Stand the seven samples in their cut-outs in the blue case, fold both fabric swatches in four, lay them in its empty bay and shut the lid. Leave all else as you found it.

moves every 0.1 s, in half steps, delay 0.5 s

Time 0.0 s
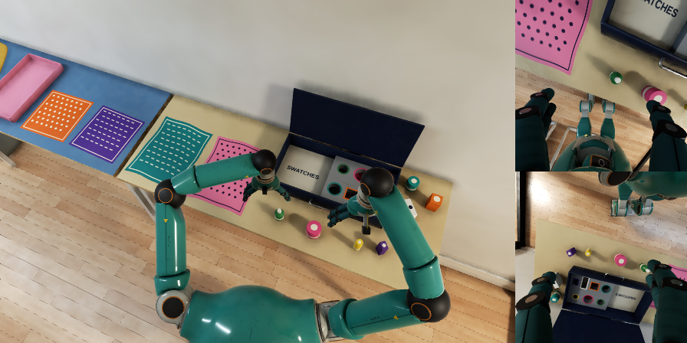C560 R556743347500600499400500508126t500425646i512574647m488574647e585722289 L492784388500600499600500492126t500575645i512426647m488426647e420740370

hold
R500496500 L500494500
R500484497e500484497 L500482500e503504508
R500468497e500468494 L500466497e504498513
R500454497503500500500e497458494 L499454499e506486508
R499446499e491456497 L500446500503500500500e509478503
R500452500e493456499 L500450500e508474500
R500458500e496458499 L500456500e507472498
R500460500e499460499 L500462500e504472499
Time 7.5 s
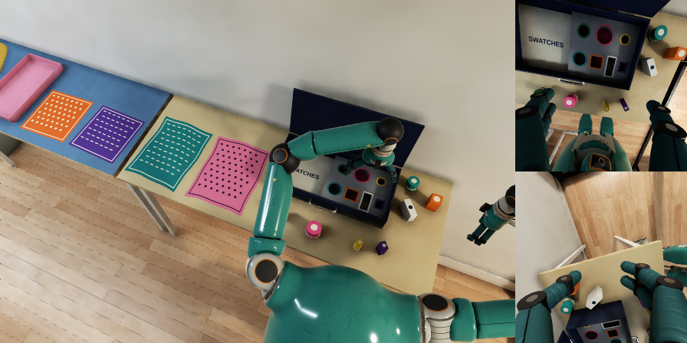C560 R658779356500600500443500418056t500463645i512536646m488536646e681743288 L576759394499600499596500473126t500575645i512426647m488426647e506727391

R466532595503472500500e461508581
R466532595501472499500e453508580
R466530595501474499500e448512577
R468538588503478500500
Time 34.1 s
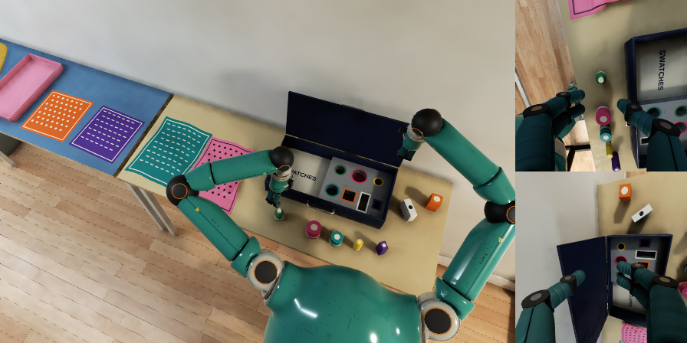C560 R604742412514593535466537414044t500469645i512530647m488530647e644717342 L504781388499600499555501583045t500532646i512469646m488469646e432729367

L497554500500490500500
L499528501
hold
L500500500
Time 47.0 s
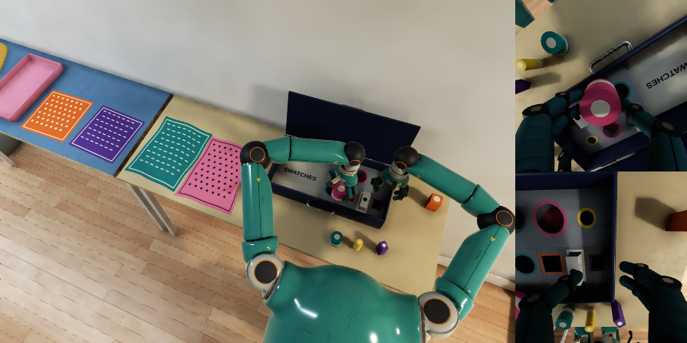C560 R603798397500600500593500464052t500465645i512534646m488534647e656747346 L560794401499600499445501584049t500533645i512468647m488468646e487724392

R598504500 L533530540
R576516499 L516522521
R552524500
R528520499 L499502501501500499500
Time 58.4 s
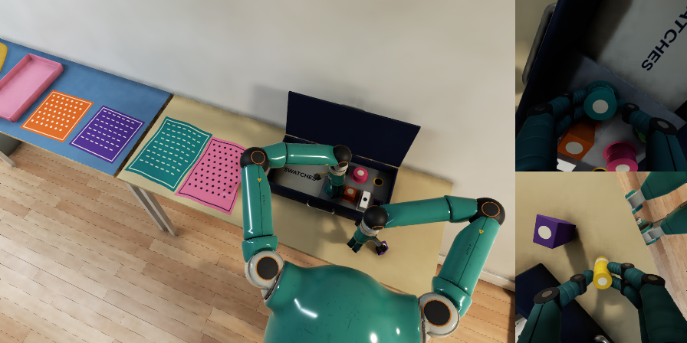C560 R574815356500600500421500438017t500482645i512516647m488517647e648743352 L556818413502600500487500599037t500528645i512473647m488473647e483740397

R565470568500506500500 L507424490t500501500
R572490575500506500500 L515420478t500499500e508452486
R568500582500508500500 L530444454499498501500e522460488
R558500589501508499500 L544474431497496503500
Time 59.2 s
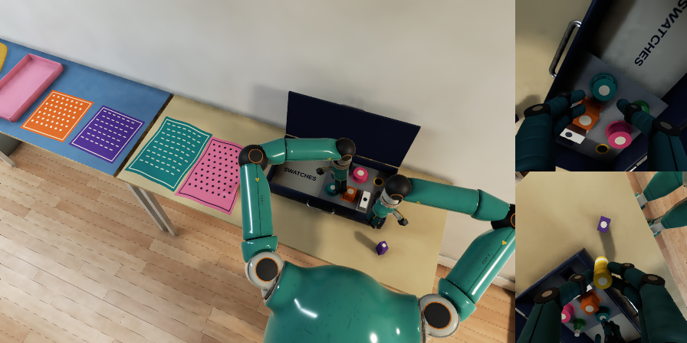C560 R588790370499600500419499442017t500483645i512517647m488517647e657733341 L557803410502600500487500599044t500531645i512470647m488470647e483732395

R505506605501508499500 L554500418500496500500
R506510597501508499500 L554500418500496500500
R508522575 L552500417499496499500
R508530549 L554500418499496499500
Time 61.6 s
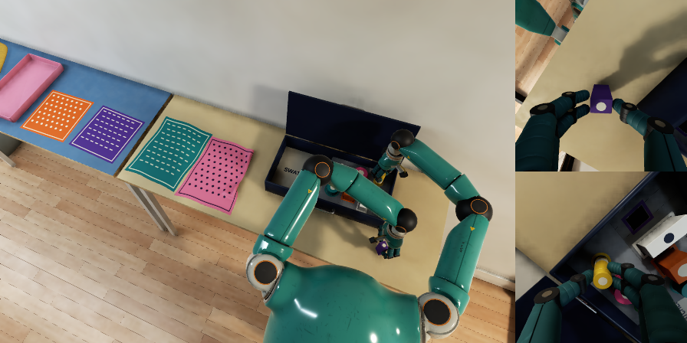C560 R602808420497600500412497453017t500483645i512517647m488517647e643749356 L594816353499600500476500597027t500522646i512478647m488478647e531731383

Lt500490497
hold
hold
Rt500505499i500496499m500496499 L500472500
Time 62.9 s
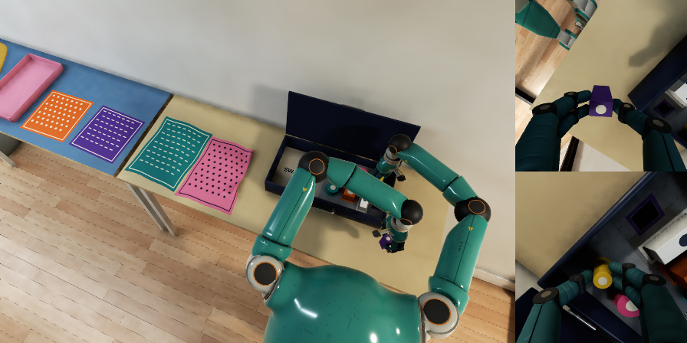C560 R602813420497600500412497453022t500480646i512519647m488519647e643751356 L594799354500600500476500597025t500521645i512479646m488479646e527724382

R542490399499482499500 L474500573501528501500e464514515
R541490397499482499500 L504500565501532501500e499514507
R541490397499482499500 L539500554501534501500e533518501
R541492397499482499500 L565502545501534501500
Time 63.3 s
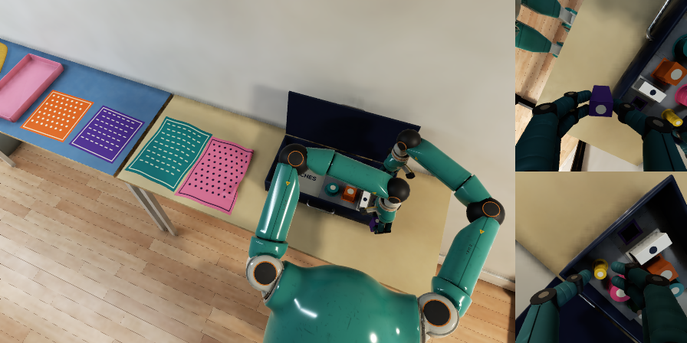C560 R605798412498600501414499449028t500477646i512522647m488522647e647744352 L583792368500600499492501600025t500521645i512479646m488479646e513722387

R541492397497482500500 L576506540500532500500
R538490400497482500500 L571510538501530499500
R534492413497484500500e532486417 L547522537501518499500
R527494432497488500500 L522530532
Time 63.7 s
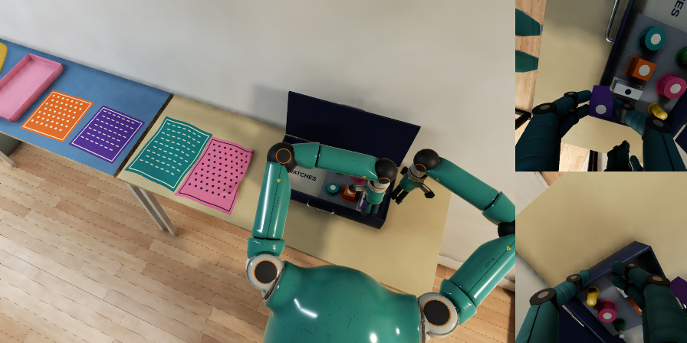C560 R614795390499600501421500438028t500477646i512522647m488523647e663740337 L580792383500600499515501599025t500521645i512479646m488479646e505726391

R513496463 L507520521
L502508507
R500500500
hold
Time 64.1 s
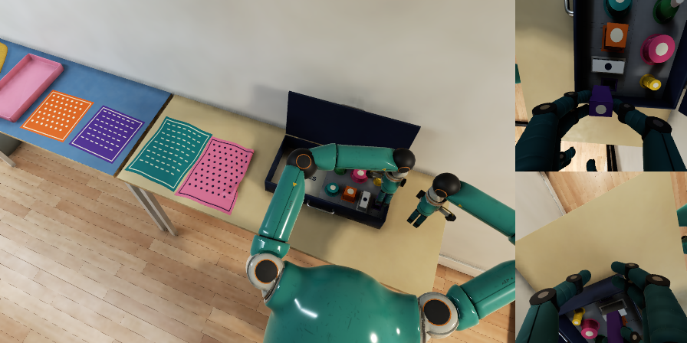C560 R622793368500600501430501428028t500477646i512522647m488523647e674738318 L595794392499600499537501593025t500521645i512479646m488479646e519732389

L500502500
L500522500
L501544499
L501546499
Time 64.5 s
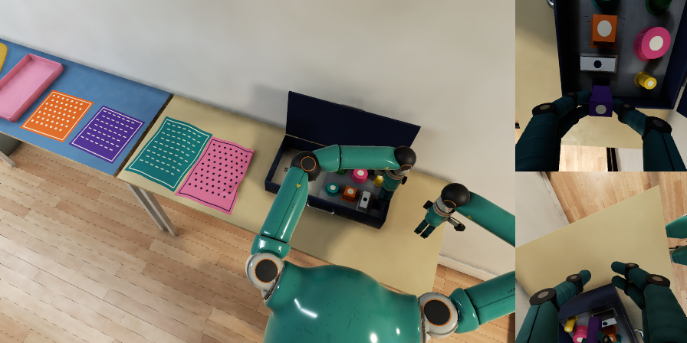C560 R625792362500600500433500426028t500477646i512522647m488523647e677737308 L597797396500600499537501593025t500521645i512479646m488479646e522735389

L500536500
L499530499501500499500
L499528499
L500528500
L501526499
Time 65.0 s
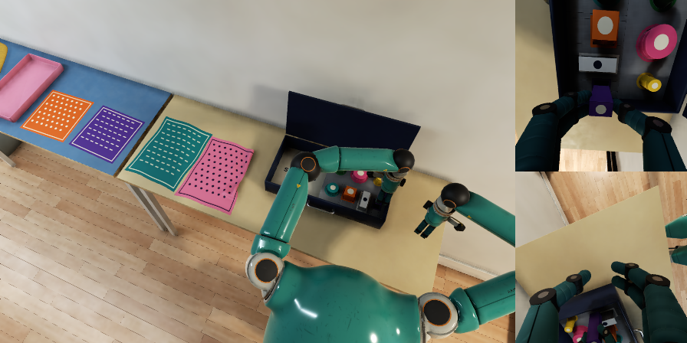C560 R625792362500600500433500426028t500477646i512522647m488523647e677737309 L597802396500600499537501593025t500521645i512479646m488479646e522737390

L500526500
L500524500
L500514500
L500504500
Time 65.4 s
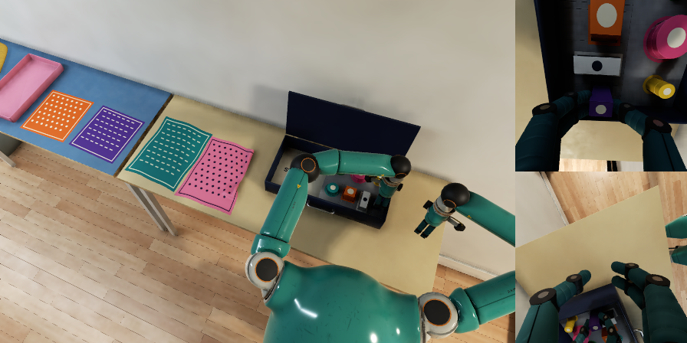C560 R625792362500600500433500426028t500477646i512522647m488523647e677737309 L597809395500600500537500593025t500521645i512479646m488479646e522741391

hold
hold
R477504495500492500500t500498500i500502500m500501500 Lt500495499i500504499m500504499
R450508488500482500500 Lt500499500i500500501m500501500
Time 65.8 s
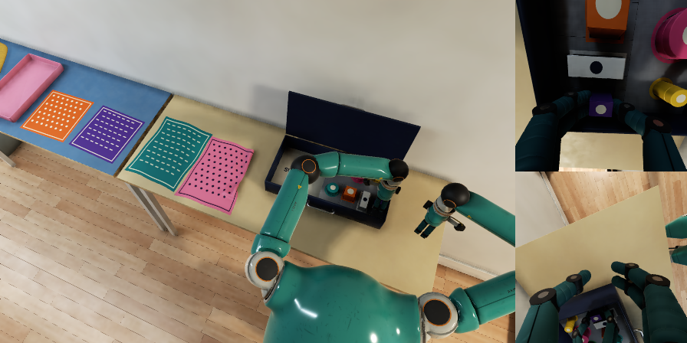C560 R625792362500600500433500426028t500477646i512522647m488523647e677737309 L597815395500600500537500593025t500521645i512479646m488479646e523744391

R429510484500476500500 Lt500501500i500498500m500498500
R418512482500472500500 L500496500t500503500i500497500m500497500
R413514480500470500500 L500472500t500504500i500496500m500496500
R412514482500472500500e462496571 L497444500t500499500i500501500m500501500
R412514479499472501500e452494573 L479430496500498500500t500500499i500501500m500500499
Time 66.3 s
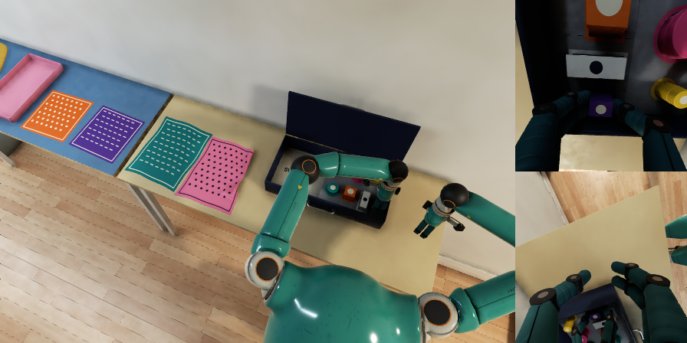C560 R623792361500600500435500424029t500476646i512523647m488523647e676737310 L597815395500600500537500593025t500521645i512479646m488479646e523744391

R415512479499472501500e449496570 L457432489t500499500i500501500m500501500
R428510483500476503500 L430456486500498500500t500501500
R447508488501482501500 L411482480499496501500
R472506495500490500500 L403498479499496501500i500499500e410478513
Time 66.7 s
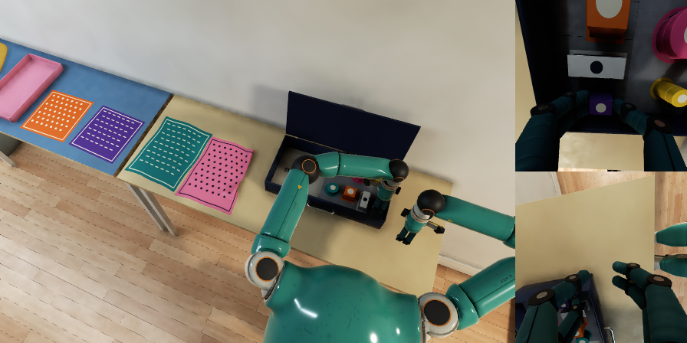C560 R606795358501600500451500413032t500475646i512524647m488523647e671737322 L597813395500600500537500593031t500524646i512476647m488476647e523743391

R490502499 L403502476499496501500
L406500468499496501500
L407500461499496501500m500499500
L411500454499496501500
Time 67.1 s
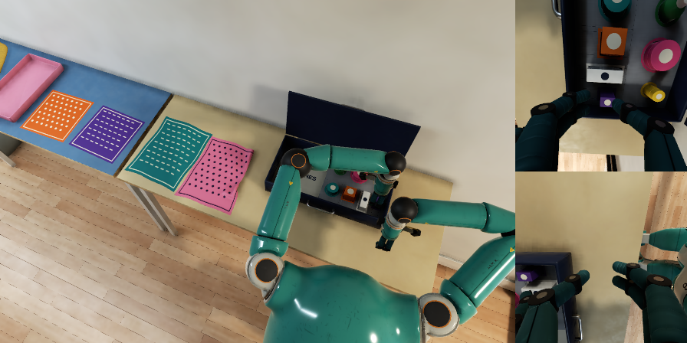C560 R587798353500600500471500404032t500475646i512524647m488523647e659736340 L585800393500600500536499593031t500524645i512477647m488477646e508734393

L417500445499494501500
L422500436499494501500
L431500433499494501500e445482483
L445502439499494501500
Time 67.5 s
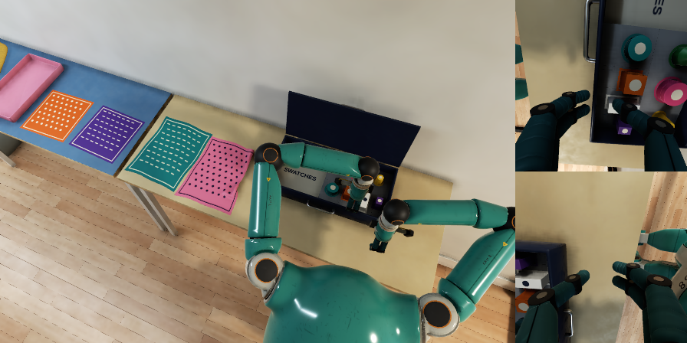C560 R584798353500600500474500403032t500475646i512524647m488523647e658736341 L567800388500600500533500594031t500525645i512476647m488477647e493731395

L459502450
L478500471499498501500
hold
hold
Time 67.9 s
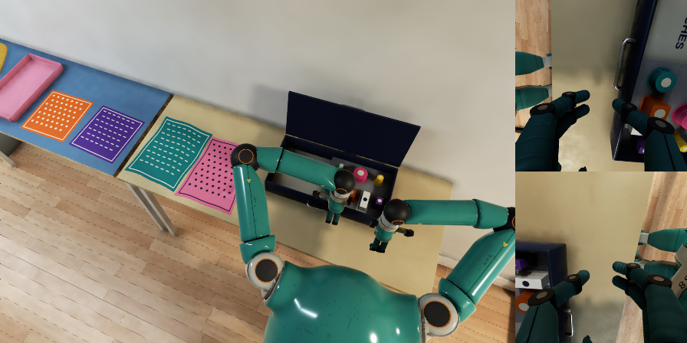C560 R584798353500600500474500403032t500475646i512524647m488523647e658736341 L548799376500600500529500596032t500525645i512476647m488476647e476729392

hold
hold
B500501500
B500503500
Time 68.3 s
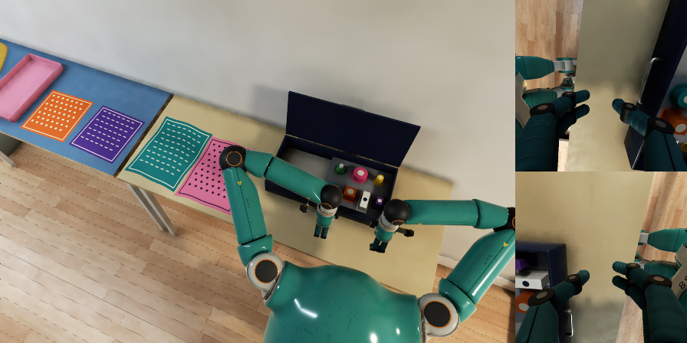C560 R584798353500600500474500403032t500475646i512524647m488523647e658736341 L539799366500600500526500597032t500525645i512476647m488476647e469726390

R500500500 B500506499
B500509499
B500511499
B500513499
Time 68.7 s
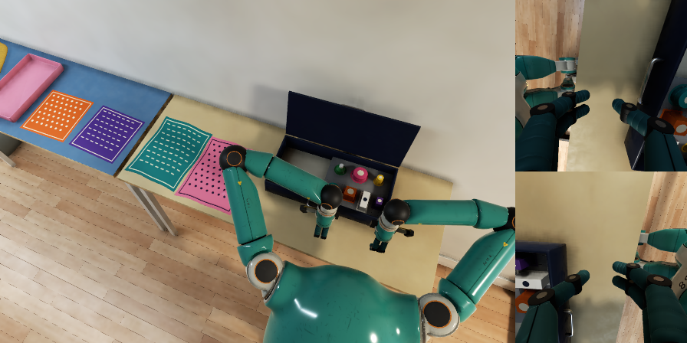C560 R585798353500600500474500403032t500475646i512524647m488523647e658736341 L539799366499600500526501597032t500525645i512476647m488476647e470726390

B501515498
B501517498
B500519498
B500521498
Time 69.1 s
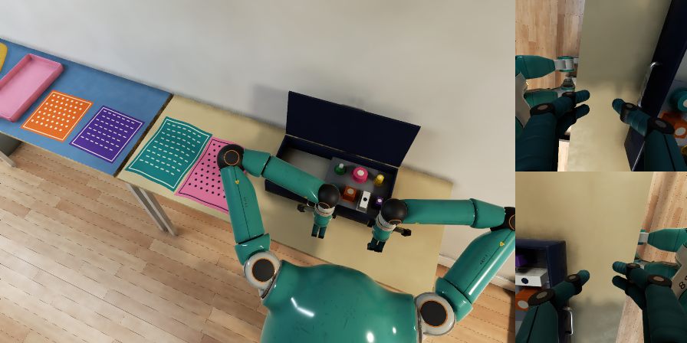C560 R582798354500600500474500404032t500475646i512524647m488523647e656736341 L536799367499600500526501596032t500525645i512476647m488476647e468726391

B500523497
B501525497
B501527497
B501529497
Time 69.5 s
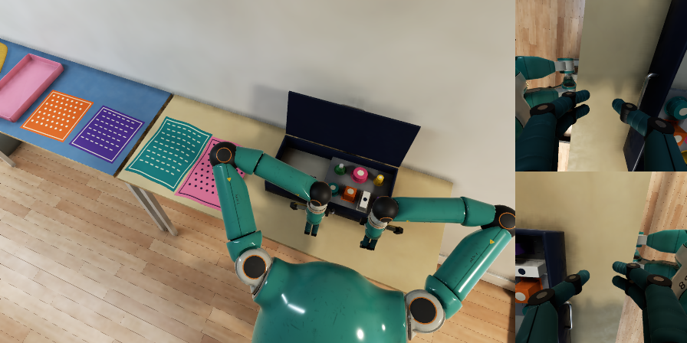C560 R576798356500600500473500404032t500475646i512524647m488523647e650736343 L530799369499600499527501596032t500525645i512476647m488476647e462726393

B500530497
B500532497
B501533496
B501534496
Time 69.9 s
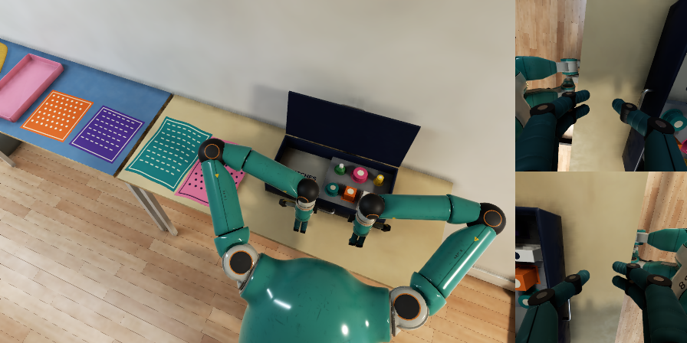C560 R566798358500600500472500404032t500475646i512524647m488523647e641736344 L521799372499600500528501596032t500525645i512476647m488476647e453726397

B501536496
B501537496
B501538496
B501538496
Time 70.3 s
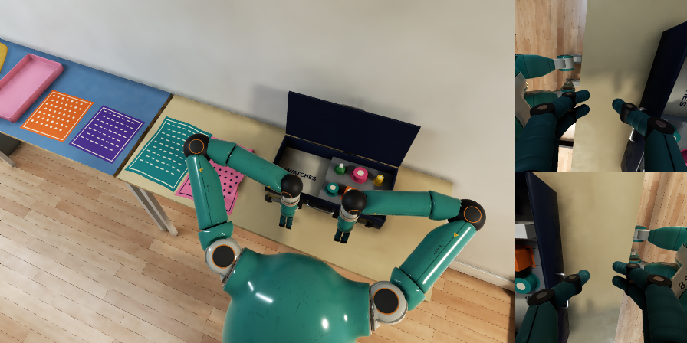C560 R554798362500600500472500404032t500475646i512524647m488523647e629736347 L509799376499600500529501596032t500525645i512476647m488476647e442726401

B501539496
B501539495
B501540495
B501540496
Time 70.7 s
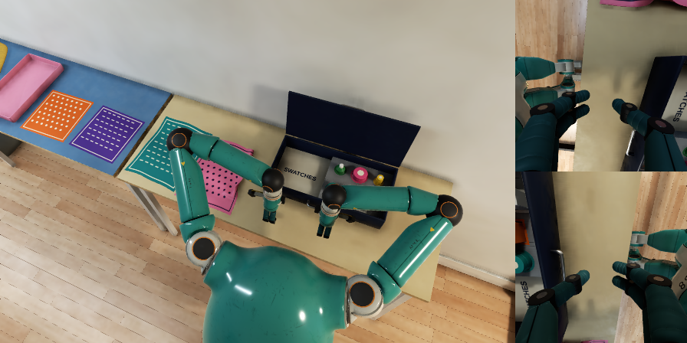C560 R540798366500600500470500405032t500475646i512524647m488523647e615736351 L495799381499600500530501595032t500525645i512476647m488476647e428726407

B501540496
B501540496
B500540495
B500539495
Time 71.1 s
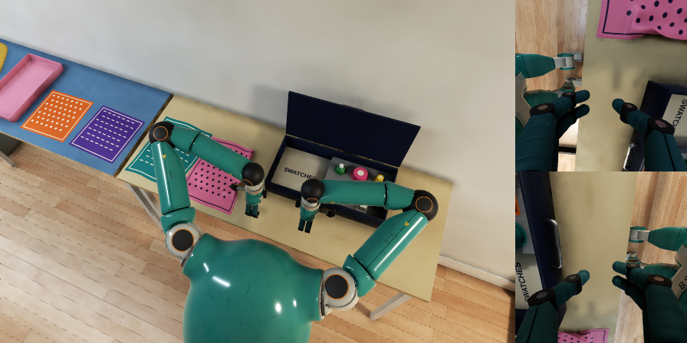C560 R525798372500600500469500405032t500475646i512524647m488523647e599736355 L480799387499600500531501595032t500525645i512476647m488476647e414726414

B501539496
B501538496
B501538496
B501537496
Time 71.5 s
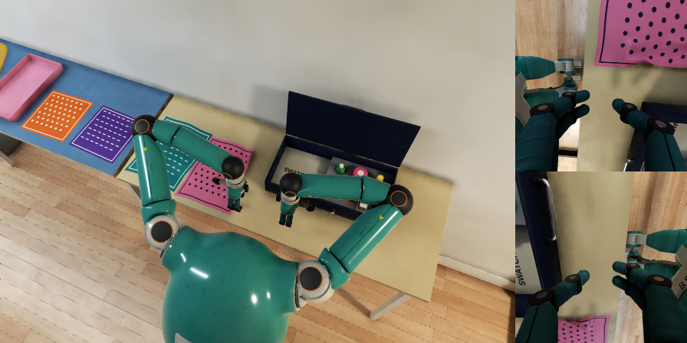C560 R509798377500600500468500405032t500475646i512524647m488523647e584736360 L465799393499600500532501595032t500525645i512476647m488476647e399726421

B501535496
B501534496
B501533496
B500532497
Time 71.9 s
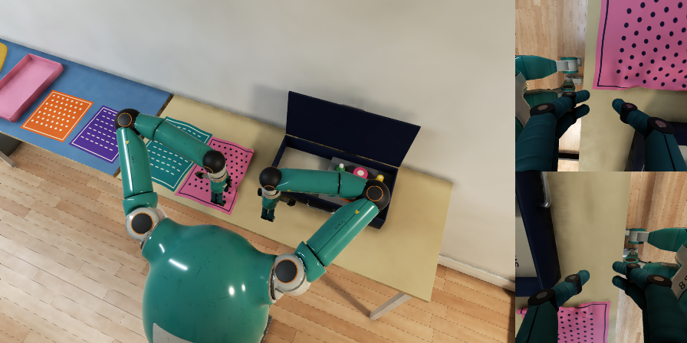C560 R494798383500600500466500406032t500475646i512524647m488523647e568736364 L450799399499600500534501594032t500525645i512476647m488476647e384726427

B500531497
B501529497
B501527497
B501525497
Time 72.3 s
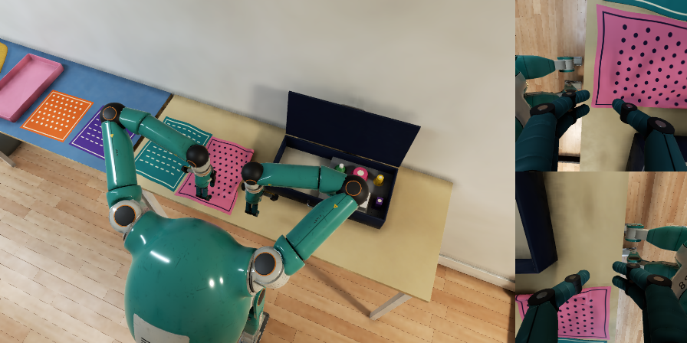C560 R481798388500600500465500406032t500475646i512524647m488523647e554736368 L437799405499600500535501594032t500525645i512476647m488476647e371726434

B500523497
B500521498
B500519498
B501517498
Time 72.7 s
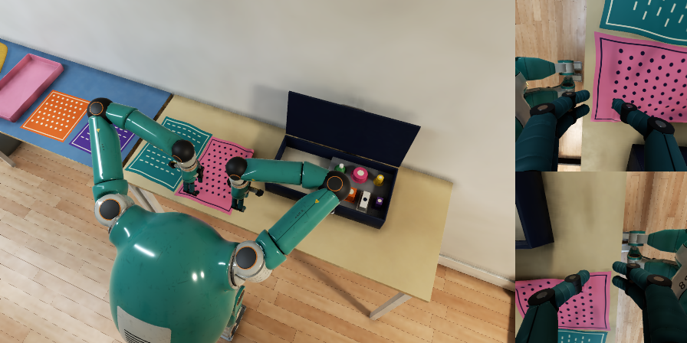C560 R469798392500600500464500407032t500475646i512524647m488523647e542736372 L425799410499600500536501593032t500525645i512476647m488476647e360726440

B501515498
B500513499
B500510499
B500508499
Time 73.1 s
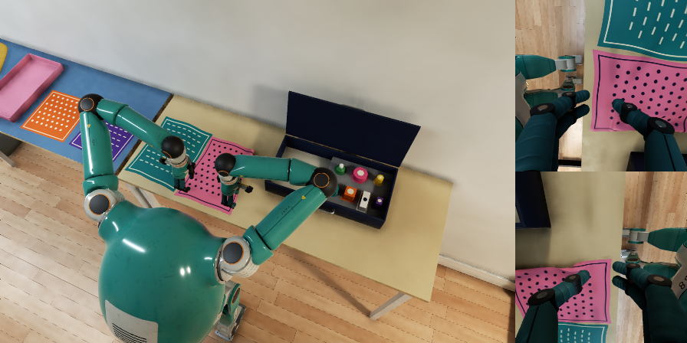C560 R460798395500600500464500407032t500475646i512524647m488523647e533736375 L416799413499600500536501593032t500525645i512476647m488476647e351726444

B500506499
hold
hold
hold
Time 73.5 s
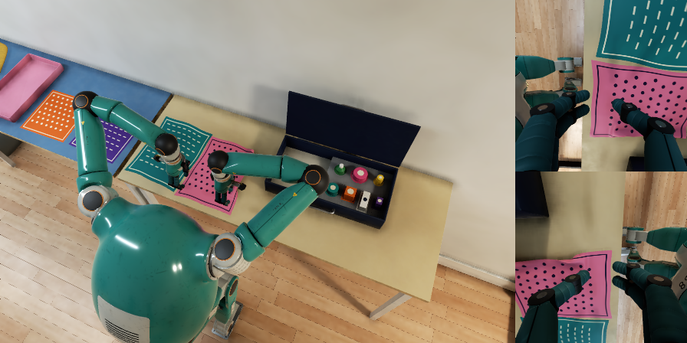C560 R455798398500600500463500407032t500475646i512524647m488523647e527736377 L411799416499600500537501593032t500525645i512476647m488476647e346726447

hold
hold
R496530501 L494530503
R492562503499502501500 L490562504499502501500
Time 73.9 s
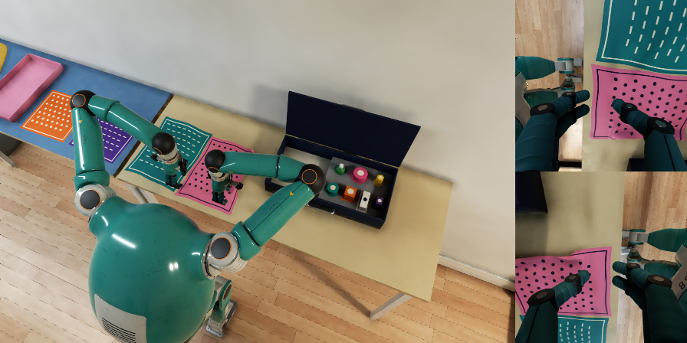C560 R453798399500600500463500407032t500475646i512524647m488523647e525736378 L409799417499600500537501593032t500525645i512476647m488476647e343726448

R487584504 L487584507497502500500
R487588504499502501500 L489588509497502500500
R490574502 L490574504e503542514
R494554500 L496554501e504524510
